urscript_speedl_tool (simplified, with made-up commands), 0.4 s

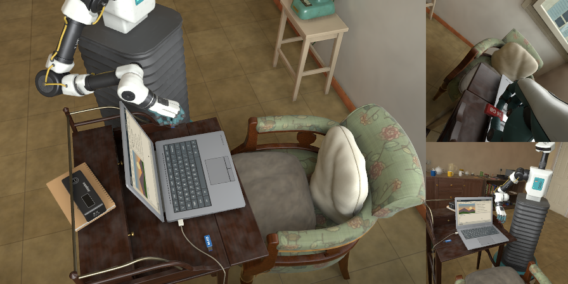R -156 1032 922, 8 99 -10, 99 -6 14, 5, tips 17 32 106, 18 61 108, 6 45 63, -10 43 57, -21 42 52. Camera 1847, -1 78 63, 100 1 0

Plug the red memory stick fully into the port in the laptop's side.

speedl(in_tool([0.010, -0.002, 0.088, 0.00, 0.00, 0.04]), a=5)
rq_move(255)
set_thumb([0.000, 0.000, 0.000])
set_index([0.000, 0.000, 0.000])
set_middle([0.000, 0.000, 0.000])
set_ring([0.000, 0.000, 0.000])
set_little([0.000, 0.000, 0.000])
